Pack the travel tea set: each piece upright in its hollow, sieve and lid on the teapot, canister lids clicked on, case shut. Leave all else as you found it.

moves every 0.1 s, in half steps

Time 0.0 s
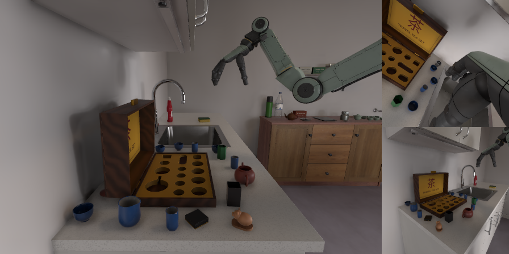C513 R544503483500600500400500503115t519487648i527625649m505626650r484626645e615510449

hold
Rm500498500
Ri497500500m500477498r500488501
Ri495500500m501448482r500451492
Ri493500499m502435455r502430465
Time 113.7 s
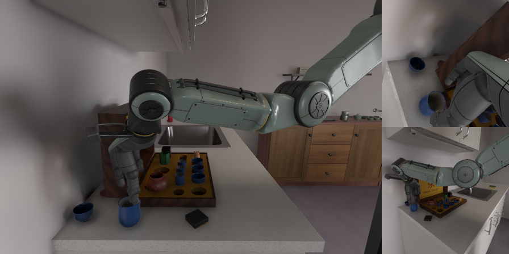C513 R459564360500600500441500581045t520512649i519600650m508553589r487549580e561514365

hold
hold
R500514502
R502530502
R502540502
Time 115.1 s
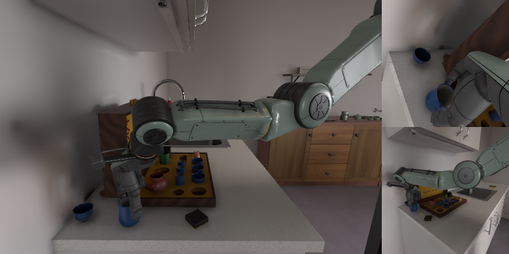C513 R459576360500600500441500581039t519516649i520597650m508553589r487549580e562514366

Rt500511500i500489500
R500498500500502500500t500511500i500489500
Rt500510500i500493500
Rt501503499r500500499
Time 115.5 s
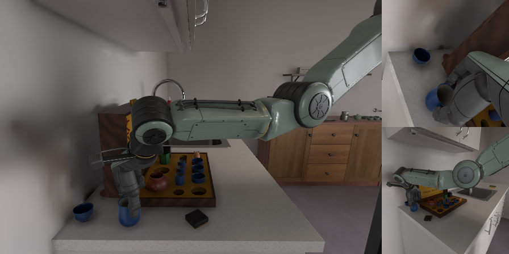C513 R459576360500600500442500581029t519524649i519591650m508553589r487549580e562514366

Rt501509498i502487498m500500496r500500496
Rt501515497i503481496
Rt501516497i503483496m500500496r500500496
Rt501520496i503481496m500500496r500500497
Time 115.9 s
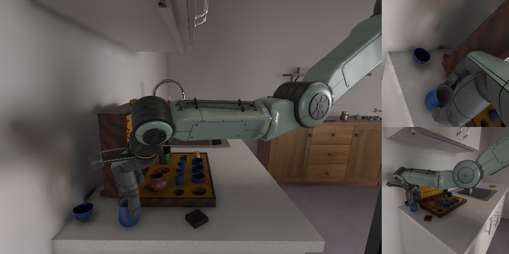C513 R459576360500600500442500581029t520522649i520588650m508553585r487549575e562514366

Ri502482496m500500496r500500497
Rm500500496r500501497
R502498500m500500496r500501497
R504482500
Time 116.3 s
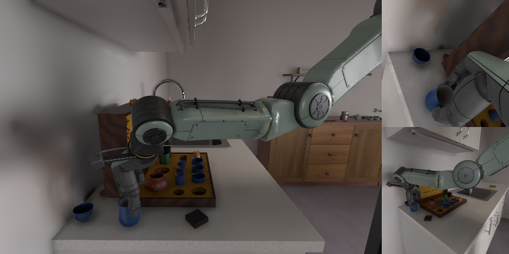C513 R459575360500600500442500581029t520523649i519588650m508553579r487550571e562514366

R510466497m500500497r500501497
R528458496
R548460494m500501498r500501497
R554458503
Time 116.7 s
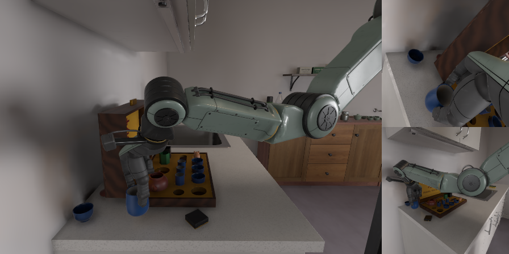C513 R465567359500600500442500581029t520523649i519588650m508553577r486551569e567520366

R551448534
R542446567
R526456588
R513468599500500498500
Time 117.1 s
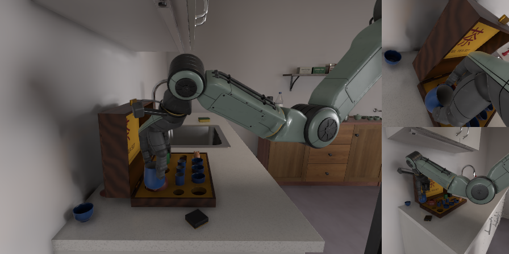C513 R474556374499600500442500581029t520523649i519588650m508554576r487551567e573529372

R503484604
R497498605500500498500
R493510605
R491514605498500500500
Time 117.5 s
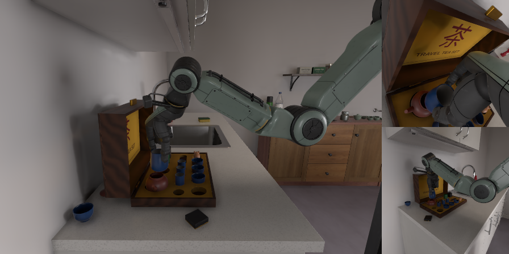C513 R473556397501600499442501581029t520523649i519588650m508554576r487551567e573531383

R491514605
R491518601500502500500
R492528589500502500500
R494536567
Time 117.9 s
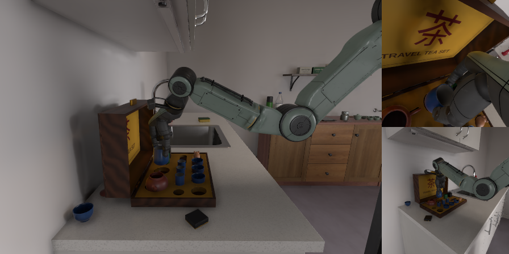C513 R471561418501600497442503581029t520523649i519588650m508554576r487551567e573531394

R497538536
R499530510
R500516500
hold
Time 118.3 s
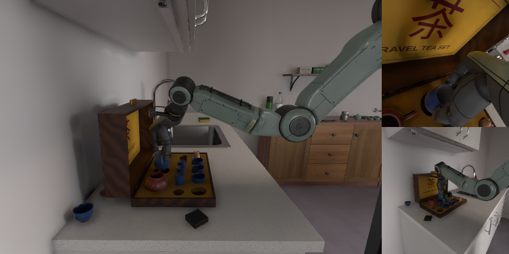C513 R471567421501600498442502581029t520523649i519588650m508554576r487551567e574532396

hold
hold
R502508500502500500500
R502518498504500502500
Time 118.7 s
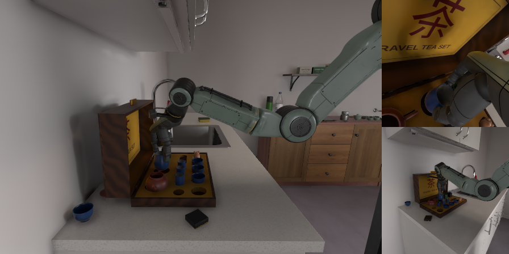C513 R471568421501600499442501582029t520523649i519588650m508554576r487551567e575532396

R500522498t500519497m500500499r500501500
R500522500
R500520500
R500520500
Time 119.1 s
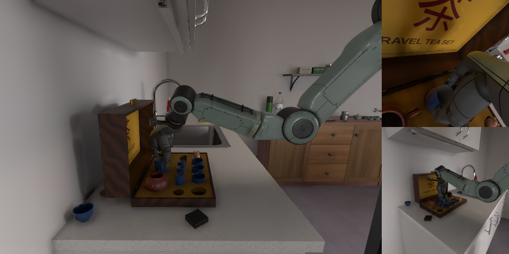C513 R471573421500600500442500582029t519523649i519588650m508554576r486552567e576534395

R500510500
hold
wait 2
R500502500t500510499i501491499
Rt501500500i500499500
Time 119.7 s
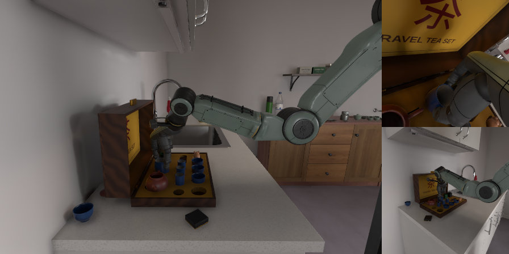C513 R471574421500600500442500582029t519522649i519588650m508554576r486552567e576534395

Rt500499500i500501500
hold
Rt500499500i500501500
Rt500499500
Rt500495500i500505500m500500501r500500501
Rt500493500i500508500m500499506r500498505
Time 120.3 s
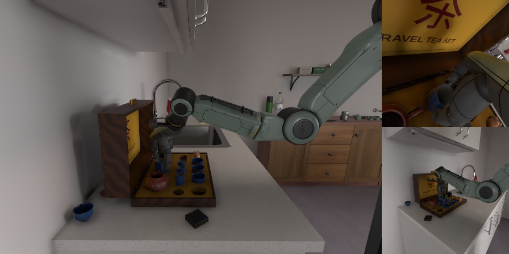C513 R471574421500600500442500582036t519518649i519593650m508554576r486552568e576534395

Rt500495500i500506500m500498509r500497508
Rt500498500m500498509r500497508
Rm499500507r500499506
Rt500501500i500499500m499501505r500500504
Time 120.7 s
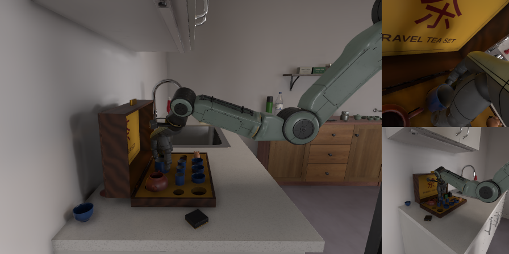C513 R471574421500600500442500582041t519515649i519597650m508552587r487548577e576534395

R500488500r500500503
R500468500
R500456500m500500501
R500456500
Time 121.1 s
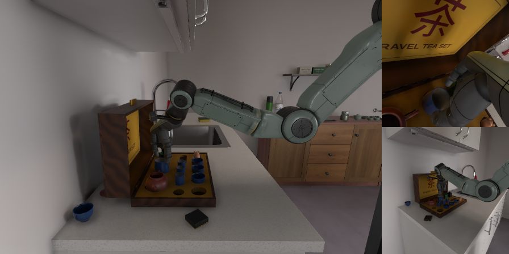C513 R471567421500600500442500582040t519515649i519597650m507552589r487548579e575533395

R505462492500494500500
R514468475500482500500
R519480460502472498500
R522492454500466498500
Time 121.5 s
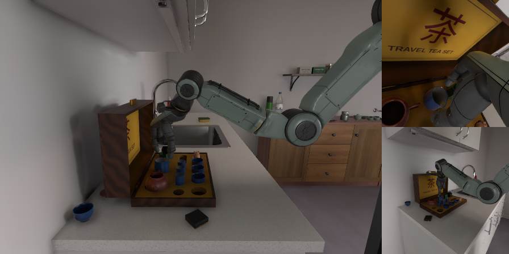C513 R473561416500600500433500574040t519515649i519597650m507552589r487548579e578535394

R524502454500464500500
R524506454500464500500
R522506454498466500500
R522504454498466500500
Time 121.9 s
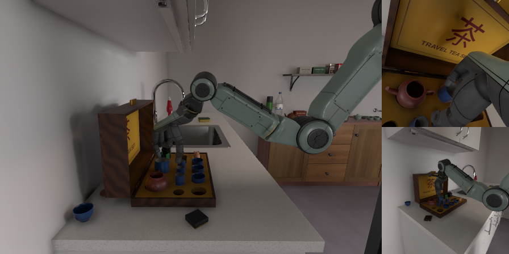C513 R479562405500600500413500550040t519515649i519597650m507552589r487548579e585540393

R524504454500464500500
R524504454500464500500
R524506454498466498500
R522506454498466498500
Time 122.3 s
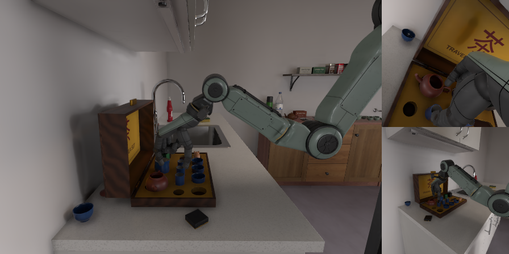C513 R485563394500600500403500525040t519515649i519597650m507552589r487548579e592544392

R522504454498466500500
R524504454498466500500
R524504454500464500500
R522504454500464500500
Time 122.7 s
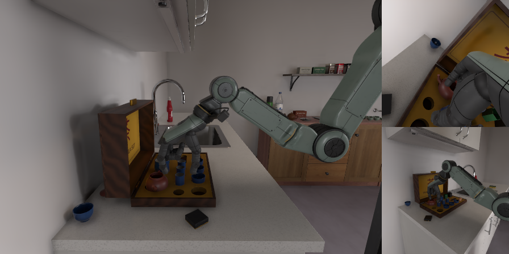C513 R490564384500600501400500497040t519515649i519597650m507552589r487548579e596546391

R522506452498466498500
R522504452498466498500
R524504454498464500500
R524504456498464500500
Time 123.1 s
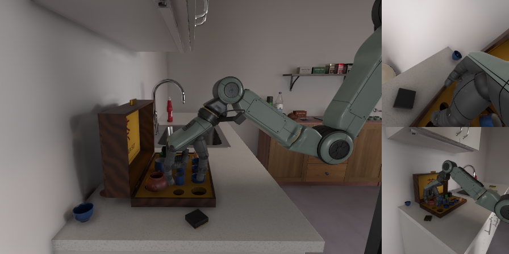C513 R495565373500600500404500470040t519515649i519597650m507552589r487548579e599547390

R524506456500466500500
R524506454500466500500
R522516454498466498500
R519534460498470498500
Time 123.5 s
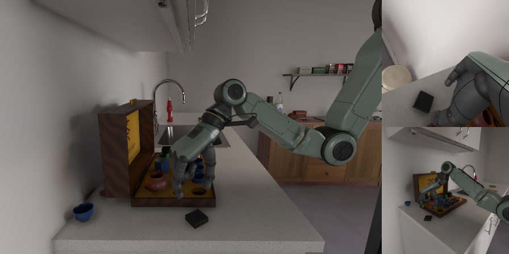C513 R500568363500600500415500447040t519515649i519597650m507552589r487548579e600548389

R514544473500480500500
R507540487500490500500
R502528496
R500512500
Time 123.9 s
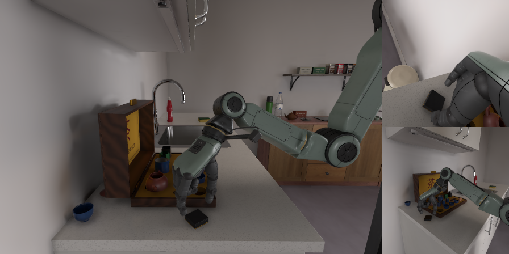C513 R502576360500600500419500441040t519515649i519597650m507552589r487548579e603549389

hold
R500500500
hold
R500506500
R500516500
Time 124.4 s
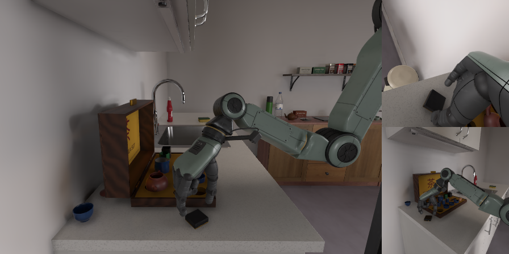C513 R502576360500600500419500441040t519515649i519597650m507552589r487548579e603549389

R500526500
R500530500
R500528500
R500524500
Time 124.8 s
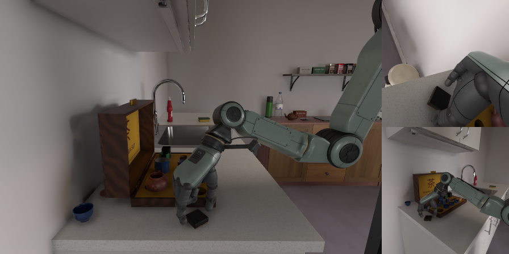C513 R502582360500600500419500441040t519515649i519597650m507552589r487548579e605549389

R500514500
hold
hold
R500500500t500502500i500498500
Rt500505500i500495500
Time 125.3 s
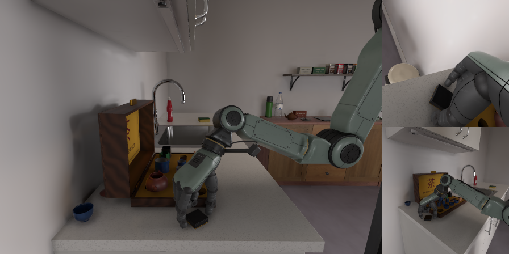C513 R502584360500600500419500441039t519516649i519596650m507552589r487548579e606550389

Rt500508500i500491500
Rt501510500i501489500
Rt500511500i501488500
Rt500511500i501488500
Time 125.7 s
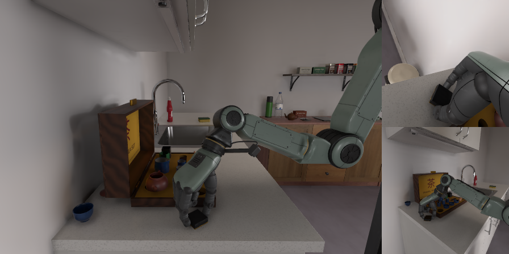C513 R501584360500600500419500441023t519527649i520586650m508552589r487548579e606550389

Rt500502500i500499500
Rt501505498i501493498m500500499r500500499
Rt502512496i502486496m500500496r500500496
Rt502518495i502481495
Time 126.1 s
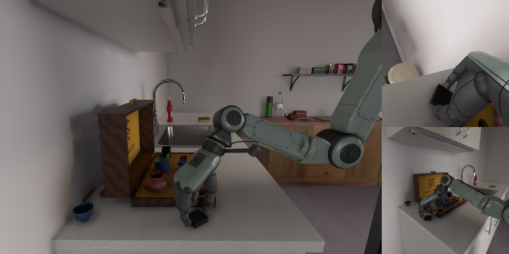C513 R502584360500600500419500441022t519527649i520584650m508552588r487548578e606550389

Rm500500496r500500496
Rt502519496i503481496m500500496r500500497
Ri503481496r500500497
Rm500500496r500501497
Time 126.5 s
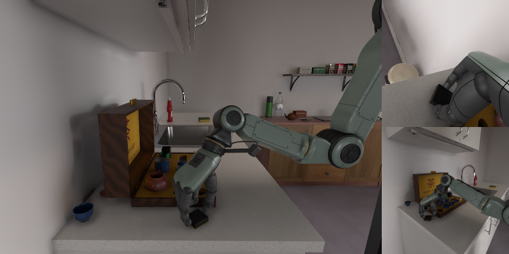C513 R501584360500600500419500441021t520527648i520583650m508552582r487549573e606550389

hold
R500498500m500500496r500501497
R500484500
R498464502m501500497r500501497
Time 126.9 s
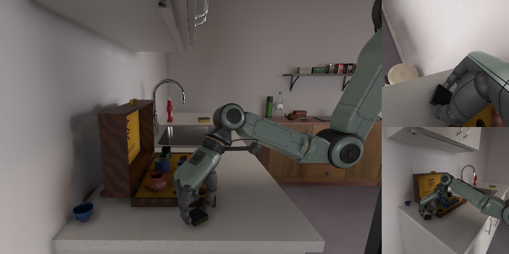C513 R501582360500600500419500441022t520527648i520583650m508553578r487550570e605550389

R497442512500502500500m500501498
R492430527500506500500
R483440554500512500500m500501499r500501499
R475460580500516498500
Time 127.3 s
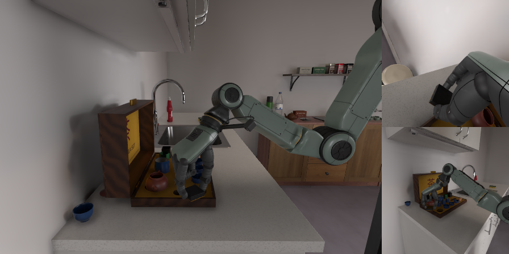C513 R499569369500600500415500447022t520527648i520583650m508554576r487551568e601548391

R470476593500518498500
R468482597500518500500
R470484597500518500500
R472482595500518500500
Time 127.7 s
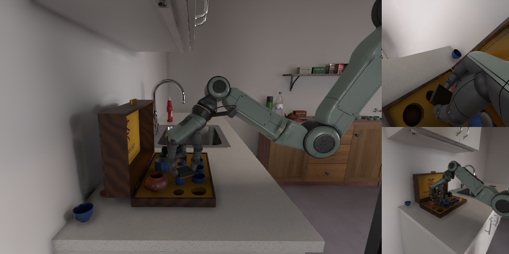C513 R493565388500600499410500457022t520527648i520583650m508554576r487551568e595545397

R472484595502520500500
R470484595502520500500
R470484595502518500500
R470482595502518500500
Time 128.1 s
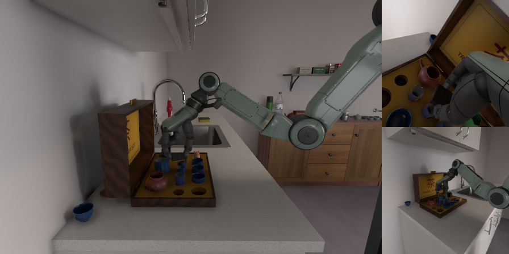C513 R485561412501600499404500472022t520527648i520583650m508554576r487551568e589541405

R470482595500520502500
R470482593500520502500
R470482595502518500500
R470482595502518500500
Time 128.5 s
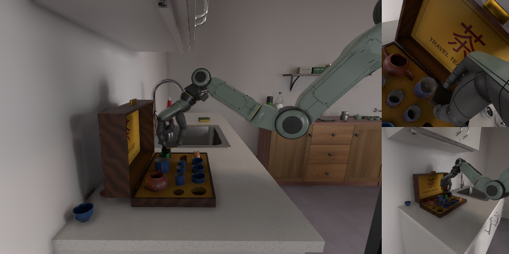C513 R479557433501600499401500487022t520527648i520583650m508554576r487551568e582535413

R472484595502520500500
R472488593502520502500
R475502580502516502500
R479522564502512502500
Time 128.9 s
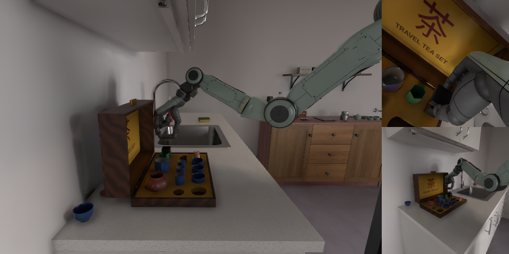C513 R473556452501600499400501500022t520527648i520583650m508554576r487551568e576528422

R489532537502508502500
R497534510
R500522498
R500506498500500500500
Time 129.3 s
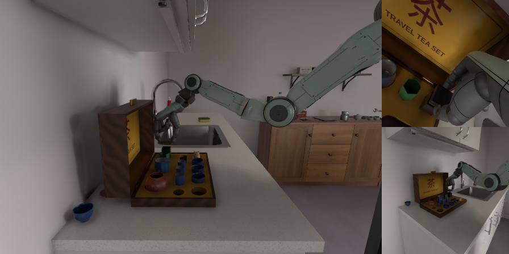C513 R472562455500600500400500502022t520527648i520583650m508554576r487551568e576528423

hold
R500500500
R502502500500500502500
R504506502495500508500
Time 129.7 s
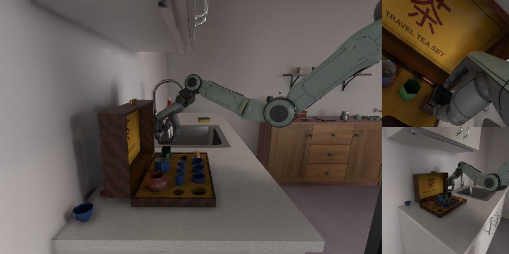C513 R472562455499600499400499502022t520527648i520583650m508554576r487551568e577528423

R507514507487498513500
R509518509483498515500
R509516509485498515500
R505516506491500511500
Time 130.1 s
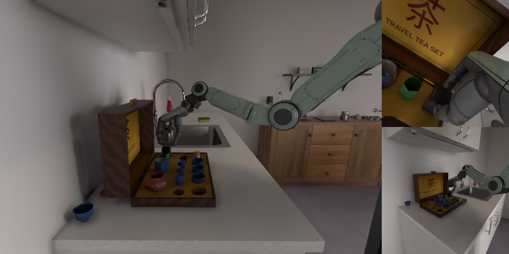C513 R473566457488599488401488502022t520527648i520583650m508554576r487551568e582531425

R500514500496500504500
hold
hold
R498500498
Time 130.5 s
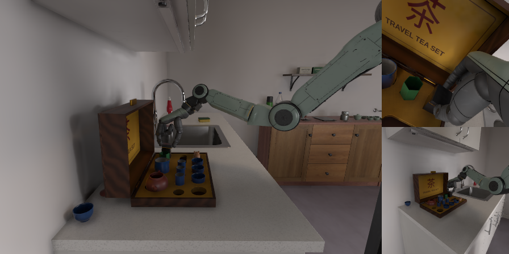C513 R473567456487598487401487502022t520527648i520583650m508554576r487551568e583532425

R495500494
R493500493
R493500493
R496500496504500498500
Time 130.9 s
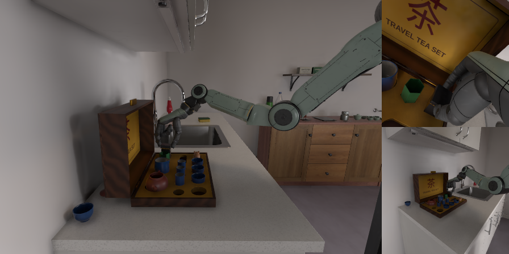C513 R471567455488598488401488502022t520527648i520583650m508554576r487551568e582531425

R498500498506500495500
R498500498505500494500
R498502496505500494500
R498502496507500493500
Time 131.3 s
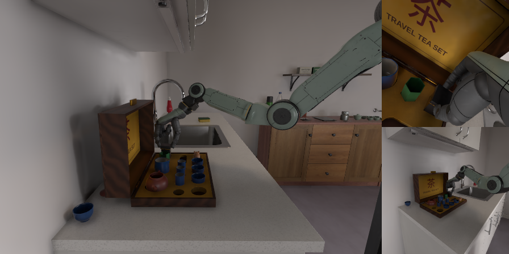C513 R471568455492599492400492501022t520527648i520583650m508554576r487551568e580530424

R498502498507500493500
R498502498505500494500
R500504498505500494500
R500504498507500493500
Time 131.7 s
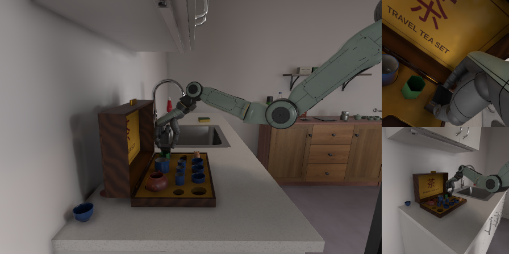C513 R471569455497600497400497501022t520527648i520583650m508554576r487551568e578529423

R500504500507500493500
R500502500
hold
hold
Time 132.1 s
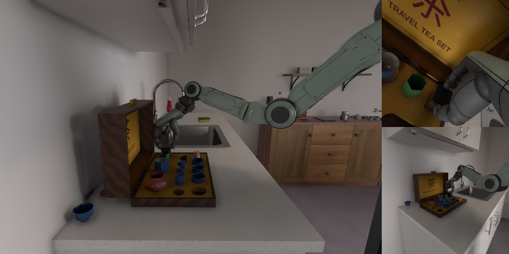C513 R471569455500600500400500501022t520527648i520583650m508554576r487551568e577529423

R500508500t503527493i504473491
R502514500t503529492i504471490
R502518500t504531492i505469490
R502524500t504531491i505470490
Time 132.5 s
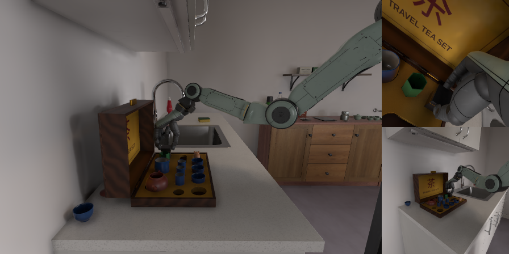C513 R471570455499600500400499501022t520527648i520582650m508554576r487551568e578529423

R502530500
R502538500
R502544500t502531491
R502550500
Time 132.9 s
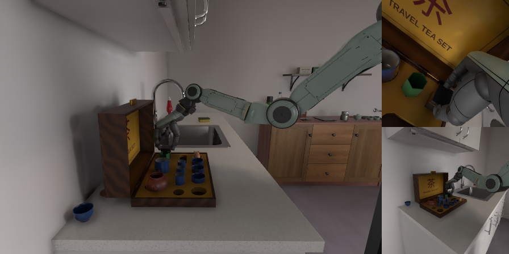C513 R471571455498600500400498501022t520527648i520582649m508554576r487551568e578529423

hold
R504548500
hold
hold
R504526500
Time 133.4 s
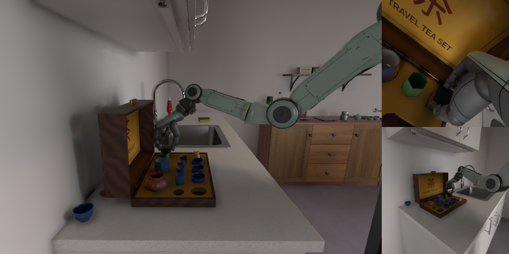C513 R471571455498600500400498501021t520528648i520583649m508554576r487551568e578529423

R504506500t502524494i504478494
R502504500t501508499i501492499
Rt500499500i500499500
Ri499500500
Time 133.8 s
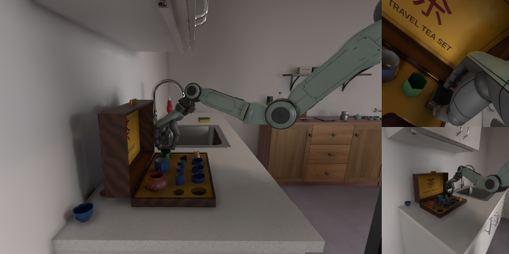C513 R471571455499600500400499501024t519526648i520584650m508554576r487551568e578529422

Rt500499500i500500499
hold
Rt500497500i500502500
Rt501493500i500507501m500499504r500499503
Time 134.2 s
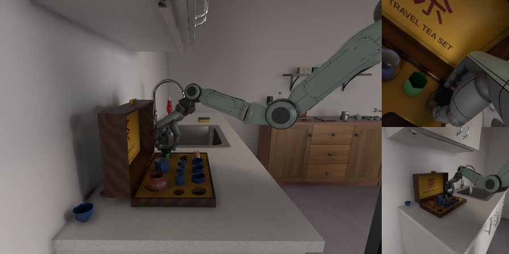C513 R471571455500600500400500501027t519524648i520586649m508554576r487551568e578529422

Rt501493500i500509501m500499508r500498507
Rt500496500i500506500m500498509r500497508
Ri500502500m500500507r500498508
Rt500501500m500500505
